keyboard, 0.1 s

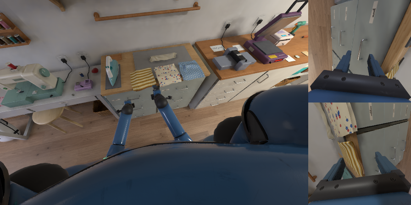R 5 700 481, -19 58 79, 13 82 -56, 90. L -216 804 426, -15 75 65, -17 -67 72, 50. Base. Camera 1592, 0 88 48, 100 0 0

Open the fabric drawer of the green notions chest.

L> f10
